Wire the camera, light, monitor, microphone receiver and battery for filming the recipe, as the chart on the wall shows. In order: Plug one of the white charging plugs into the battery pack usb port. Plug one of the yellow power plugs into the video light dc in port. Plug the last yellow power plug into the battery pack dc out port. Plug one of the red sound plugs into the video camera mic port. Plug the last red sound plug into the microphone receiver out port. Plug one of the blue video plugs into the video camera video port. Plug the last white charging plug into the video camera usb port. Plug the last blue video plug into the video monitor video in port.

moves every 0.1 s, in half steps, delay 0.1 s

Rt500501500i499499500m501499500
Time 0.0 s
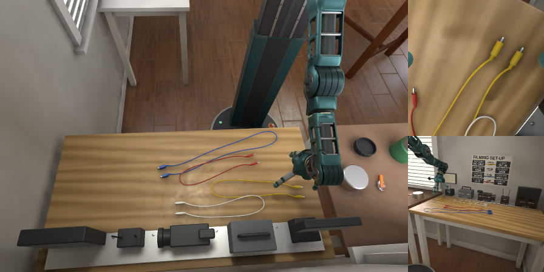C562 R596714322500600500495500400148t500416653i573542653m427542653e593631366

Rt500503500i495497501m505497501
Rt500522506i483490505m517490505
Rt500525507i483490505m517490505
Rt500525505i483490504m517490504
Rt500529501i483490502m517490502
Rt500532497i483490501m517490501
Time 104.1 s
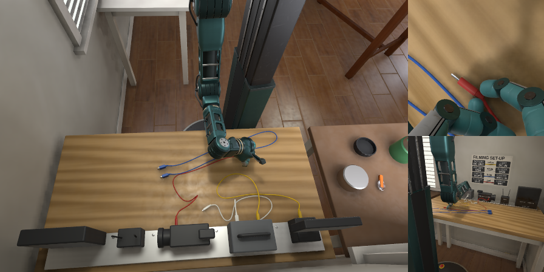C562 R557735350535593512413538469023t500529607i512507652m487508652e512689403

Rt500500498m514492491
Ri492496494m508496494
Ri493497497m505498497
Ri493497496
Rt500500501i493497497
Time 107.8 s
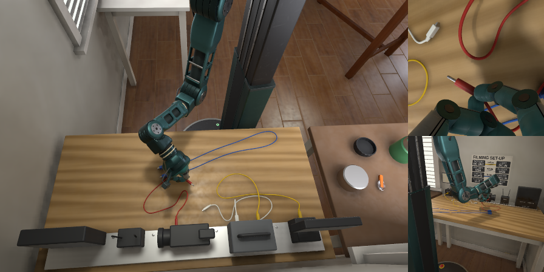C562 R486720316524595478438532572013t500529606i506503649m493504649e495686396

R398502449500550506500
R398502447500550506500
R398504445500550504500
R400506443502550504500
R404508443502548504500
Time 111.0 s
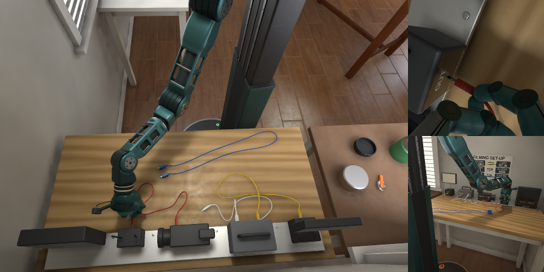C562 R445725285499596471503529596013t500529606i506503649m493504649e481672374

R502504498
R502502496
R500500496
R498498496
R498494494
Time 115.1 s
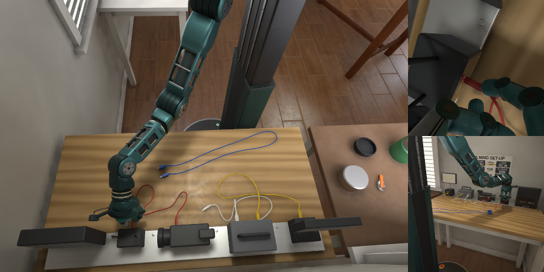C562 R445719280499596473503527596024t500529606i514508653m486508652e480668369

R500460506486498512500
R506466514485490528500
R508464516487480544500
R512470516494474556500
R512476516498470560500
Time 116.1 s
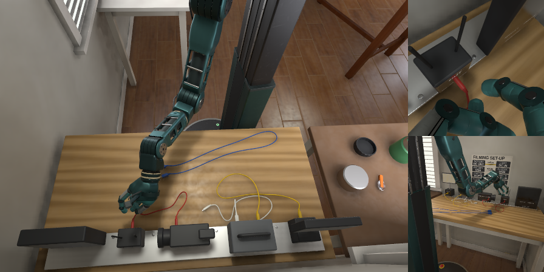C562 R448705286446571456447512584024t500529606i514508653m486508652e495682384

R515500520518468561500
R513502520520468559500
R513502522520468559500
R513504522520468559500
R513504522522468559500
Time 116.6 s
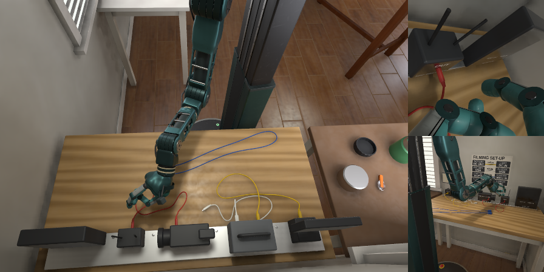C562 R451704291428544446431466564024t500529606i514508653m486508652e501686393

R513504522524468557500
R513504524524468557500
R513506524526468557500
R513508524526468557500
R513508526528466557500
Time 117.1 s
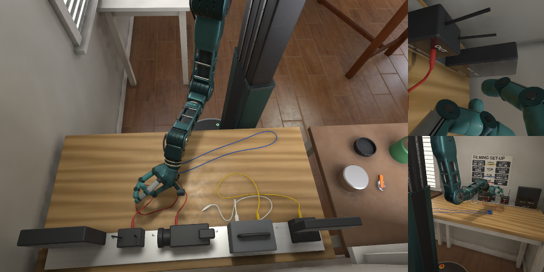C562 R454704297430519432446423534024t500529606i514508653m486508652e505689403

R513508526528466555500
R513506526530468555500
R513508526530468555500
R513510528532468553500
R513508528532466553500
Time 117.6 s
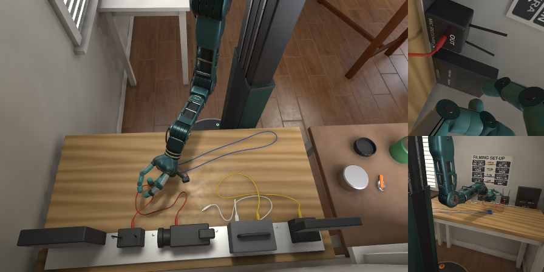C562 R458706303446508416486401500024t500529606i514508653m486508652e508690412

R513508530534466553500
R515508530534466553500
R515510530534468551500
R515510530536468551500
R515510530536466551500
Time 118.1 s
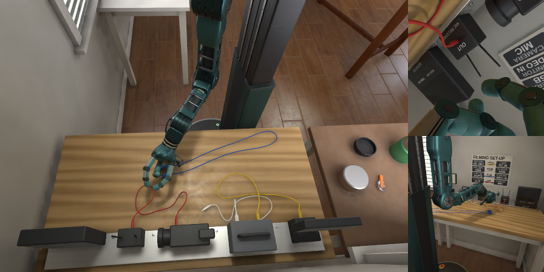C562 R462709310468515406535410474024t500529606i514508653m486508652e511691420

R517510530537466549500
R517510530537466549500
R517510530537466549500
R517510530539466547500
R517510530539466547500
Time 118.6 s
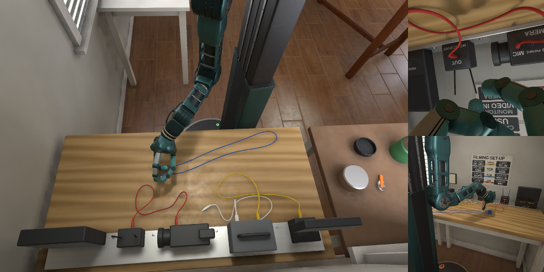C562 R467712318486537408578446467024t500529606i514508653m486508652e513690425

R519512529541464547500
R519512529541464547500
R519512529541464545500
R517514530541464543500
R519514529541464543500
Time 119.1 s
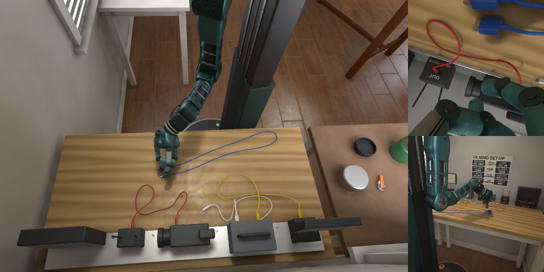C562 R472716326493564424598493484024t500529606i514508653m486508652e513690429

R519516527543464543500
R517516526543462543500
R515516522541464539500
R510510514527478525500
R504504506510492510500
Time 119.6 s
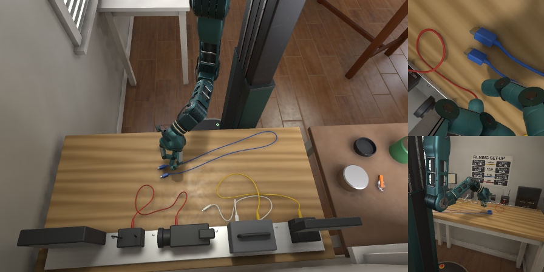C562 R476720333485585449594528520024t500529606i514508653m486508652e512690430

hold
hold
R502506504510490510500
R506510510521482519500
R506512508523482519500
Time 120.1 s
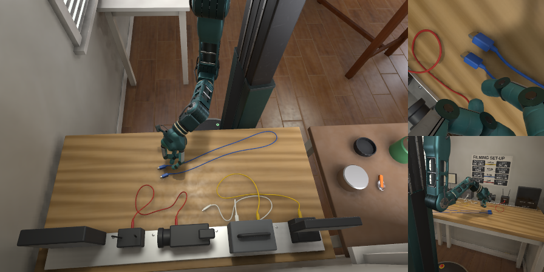C562 R476721334483587453591532527024t500529606i514508653m486508652e512690430

R506512506516488512500
R502508502508494506500
hold
hold
hold
R494514490
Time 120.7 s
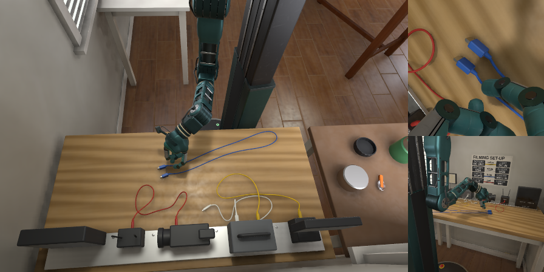C562 R477723336479590461586536537024t500529606i514508653m486508652e511690430

R485528478500502500500
R481536471500504500500
R481538471500504500500
R485536478500504500500
R490528488
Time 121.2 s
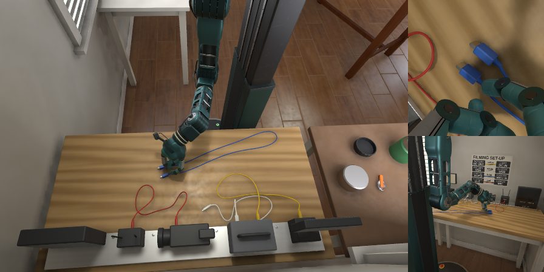C562 R474730331479590461587536535024t500529606i514508653m486508652e511690424

R496520496
R498512498
R500506500
hold
hold
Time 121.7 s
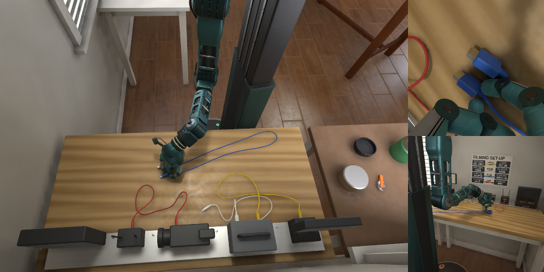C562 R472735329478590461587536534024t500529606i514508652m486508652e511691422

hold
Rm508495499
Ri494496500m515492491
Ri485492491m515492491
Ri485492491m514492490
Ri486492491m514492489
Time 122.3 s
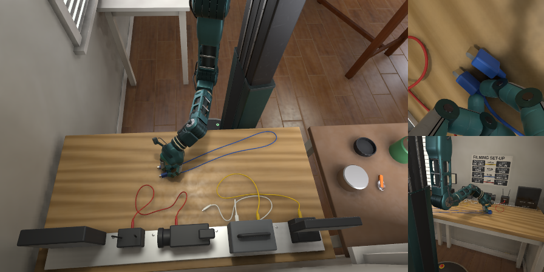C562 R473735329478590461587536534016t500529606i512507653m495503648e511691423

hold
Rt500500499
Ri486492492m513493490
Rt500500501
Rt500500501
hold
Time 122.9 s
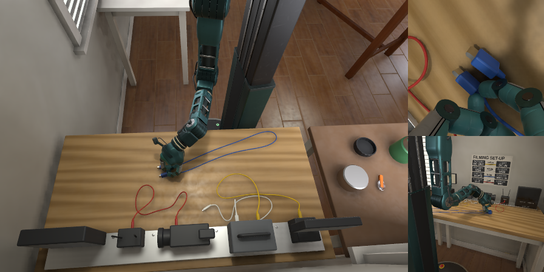C562 R473735329478590461587536534015t500529606i511506652m495503648e511691423

hold
R500500500496502508500
R502502500492506516500
R504502502491506520500
R504500502491506520500
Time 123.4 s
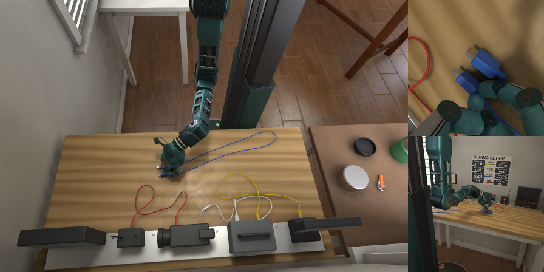C562 R472735329473587460585541532015t500529607i511506652m495503648e511691423

R502500502490504516500
R502502500492504512500
hold
hold
hold
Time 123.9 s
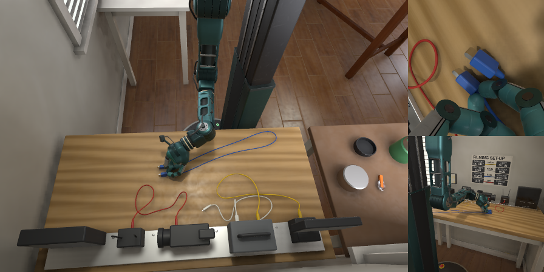C562 R473735329460580456580554525015t500529607i511506652m495503648e510690425

hold
Rt500499497i502501500m494504502
Ri504502500m491505501
Rt500500498i505503500
R500500500i504502501m491505502
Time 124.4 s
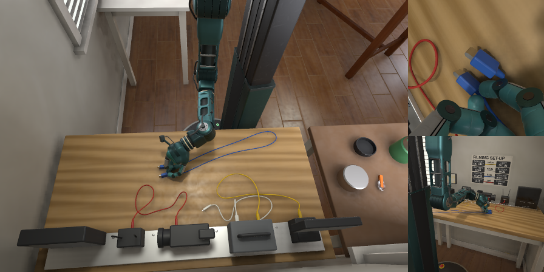C562 R473735329460580456580554525018t500529604i512507651m492505648e510690425

Ri502501501m495503503
Rt500500501m499501503
Rt500500502
Rt500500502m502499501
hold
hold
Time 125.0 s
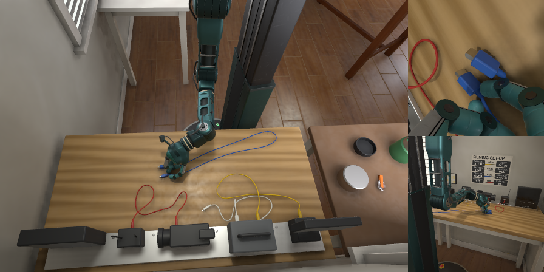C562 R473735329460580456580554525024t500529606i513507651m486508652e510690425

R498500498500506500500
R498502494500512500500
R500502494500514500500i501501501
R500502496500510500500
Ri501501502
Ri502501502
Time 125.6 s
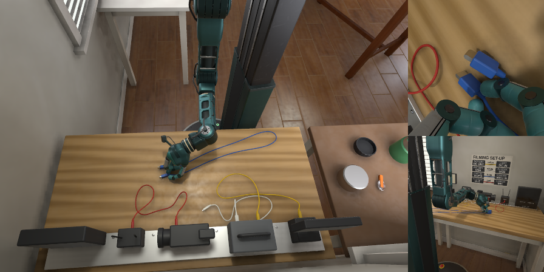C562 R472735328457580459582554519024t500529606i513507652m486508652e510691421

Ri503502502
Ri504502502
Ri505503502
Ri503502501m512493495
Ri490494496m515492491
Ri485491491m514492491
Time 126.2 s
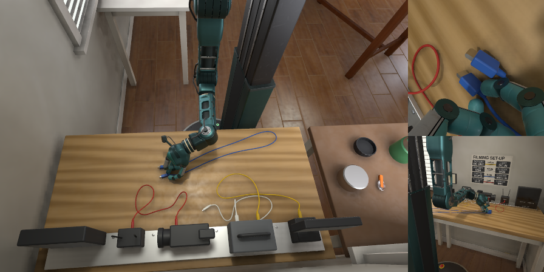C562 R472734328457580459582554518022t500529606i513508653m488507651e510691421

Rm514492490
Rm513492490
hold
hold
Rt500500498
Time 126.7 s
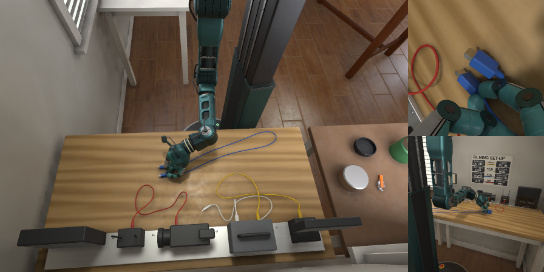C562 R472735328457580459582554519015t500529606i511506652m495503648e510691421

Rt500500497
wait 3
R502480496502498504500
R506458494506494508500
R514448486513488520500
R521452479521480529500
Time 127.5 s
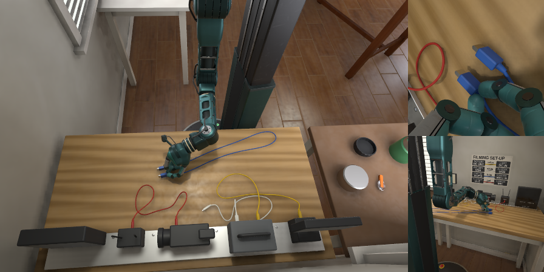C562 R473731328455580460580556521015t500529603i511506652m495503648e510691421

R527462473525476537500
R531470471527474539500
R531482471529472541500
R531488471529472541500
R531496473529472541500
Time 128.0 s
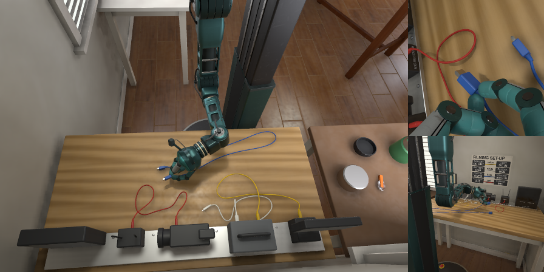C562 R479722322439571466553569549015t500529603i511506652m495503648e511691415

R531498471529472541500
R531502471529472541500
R531502471529472539500
R531506473529472539500
R531506471529472539500
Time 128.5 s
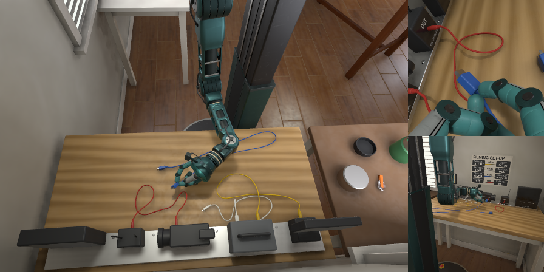C562 R487721314424555466513564575015t500529603i511506652m495503648e513690409

R529508471529472541500
R529508469529472541500
R529510469529472539500
R529510467529472539500
R529514467529472539500
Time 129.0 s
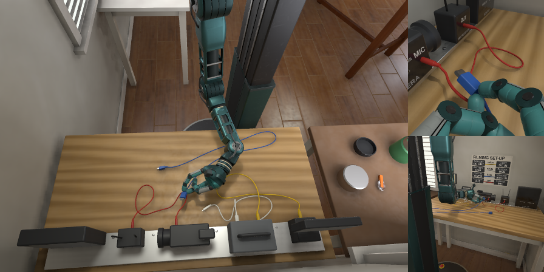C562 R494722306416535458473540588015t500529603i511506652m495503648e515689405

R529514465527472539500
R523514465525476535500
R517514469521480527500
R511512474515486518500
R505510482508490512500
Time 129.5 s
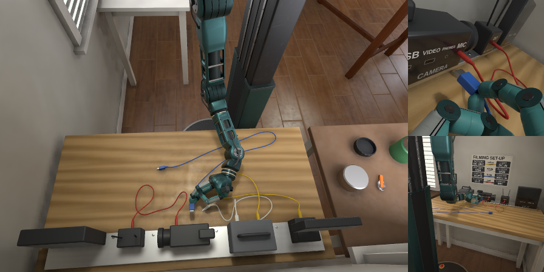C562 R501725297418519446446506584015t500529603i511506652m495503648e517688400

R502506488504496506500
hold
R500500500
hold
R500500500
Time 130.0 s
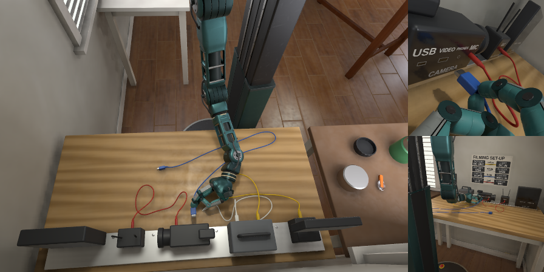C562 R502726295419517444443499582015t500529603i511506652m495503648e518688397

R502502490
R503502480502502500500
R503502474
R503504478502502500500
R502504486500502500500
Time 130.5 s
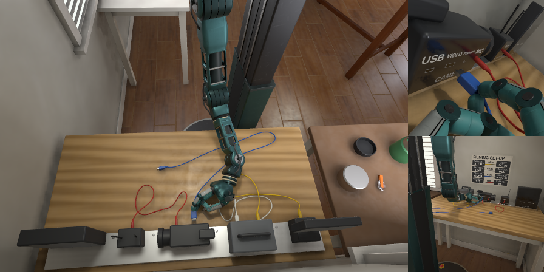C562 R502727291418517445444499583015t500529603i511506652m495503648e519686393

R502502492
hold
hold
hold
R502498498
R506496498
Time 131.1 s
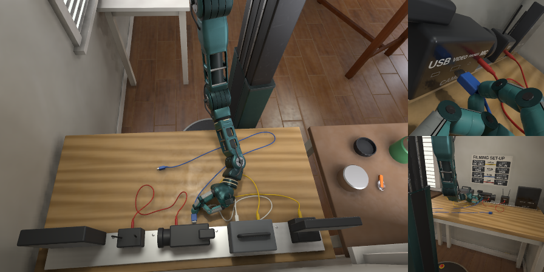C562 R502727289418517445444498583015t500529603i511506652m495503648e520685390

R508494496
R504496496
R498500496
R494504496
R492506496
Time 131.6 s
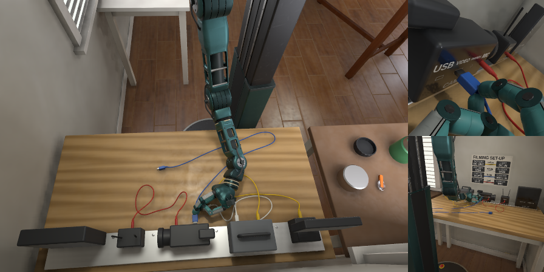C562 R503727288418517445444498583015t500529603i511506652m495503648e521685389

R492506496
R494506498
R496504496500500504500
R500502496500500512500
R502500496
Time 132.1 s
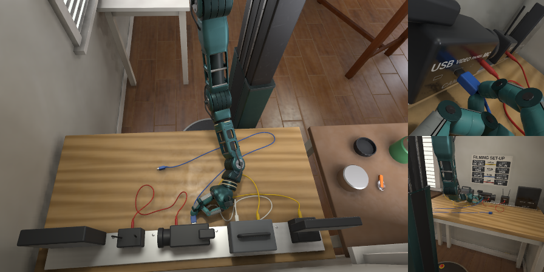C562 R502728287418515445444497583015t500529603i511506651m495503648e521684387

R504498496
R504496494500500494500
R506494492500500486500
R504494492500500484500
R504494490502498488500
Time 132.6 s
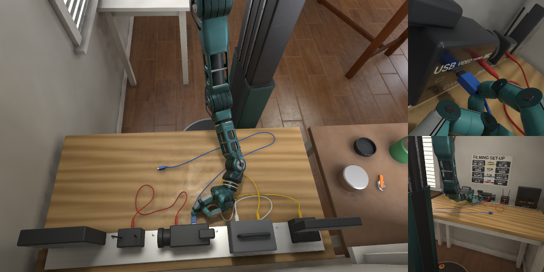C562 R502728287418518446445499583015t500529603i511506651m495503648e521684386

R502498486500498498500
R501498482500498506500
R503498480
R503496478
R503496476
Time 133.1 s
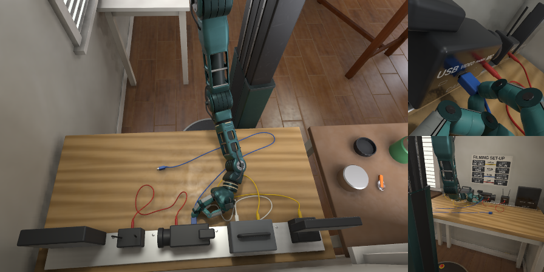C562 R502728286418518446445498583015t500529603i510506651m494503648e522683385

R501496478498500500500
R503496480498498500500t500500502
R502496484
Rt500500503
R500504494500500500500t500500501
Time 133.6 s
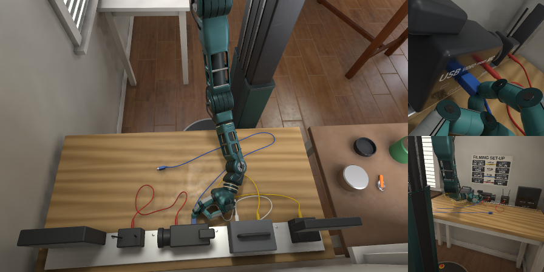C562 R502727285417517446445498584015t500529605i510506651m494503648e522682383

Rt500500498
hold
hold
hold
hold
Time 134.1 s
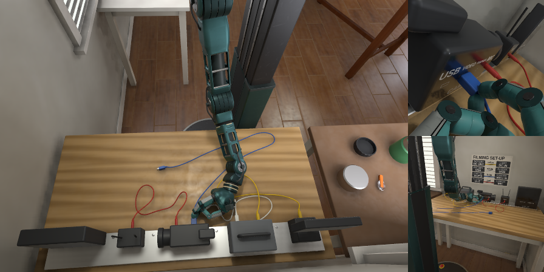C562 R502728285417517447446498584015t500529603i511506651m495503647e522682383

Rt500500501i505503500m491505502
Rt500500502i507504500m492505501
Ri507504499m492504500
Rt500500502i507504499m490506501
Ri501500500m491505503
Rt500500498i497498501m495503503
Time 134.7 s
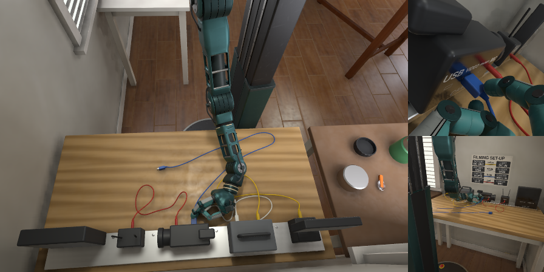C562 R502728284417517446445498584027t500529606i517510650m486508648e522682382

Rm498501503
Rm502499503
Ri498499500m505497501
Ri498499500m506496499
Rt500500501i497498500m503498498
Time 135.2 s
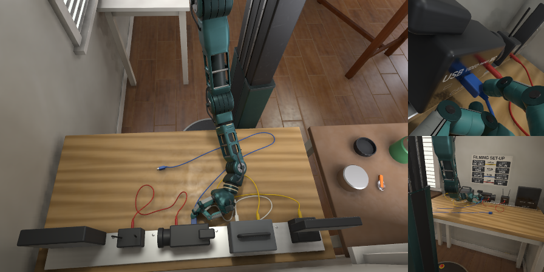C562 R502728284417517446445498584027t500529604i515509651m483510652e522682382

R500500500i496497499m500500498
Rt500500502i495497499m498501499
Rt500500502i495497497
R504500500i495497497
R516498502i495497496
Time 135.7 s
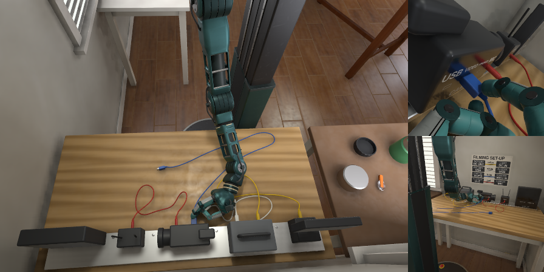C562 R502728284417517446445498584024t500529606i513508652m486508650e522682382

R530496501i496498497
R540494503t500500499i498499497
R540490505500502498500i500500499
R534480509498504496500i503502502
R526470513492508488500
